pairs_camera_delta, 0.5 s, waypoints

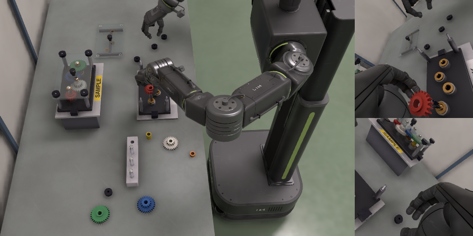R -89 -320 1513, 0 60 80, -97 18 -14, 20, tips 13 23 105, 20 55 105, 6 56 105, -8 34 55, -18 33 50. L -95 -106 1387, 0 60 80, 58 65 -49, 36, tips 13 -14 105, 20 -62 105, 5 -63 105, -8 -36 47, -18 -35 42. Base. Camera 1173, 0 -60 -80

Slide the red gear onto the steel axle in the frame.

R: position x=+0 y=+1 z=-1 grip=+1 thumb thumb_x=+0 thumb_y=+0 thumb_z=+0 index index_x=+0 index_y=+0 index_z=+1 middle middle_x=+0 middle_y=+0 middle_z=+0 ring ring_x=+0 ring_y=+0 ring_z=+0 little little_x=+0 little_y=+0 little_z=+0 | L: position x=-1 y=-9 z=+10 rotation rx=+0.4 ry=+1.4 rz=+1.8 grip=-15 thumb thumb_x=+1 thumb_y=-10 thumb_z=-1 index index_x=-1 index_y=+6 index_z=-1 middle middle_x=+0 middle_y=+3 middle_z=-1 ring ring_x=+0 ring_y=+1 ring_z=+1 little little_x=+1 little_y=+1 little_z=+1 | base forward=+0 left=+0 turn_left=+0.0
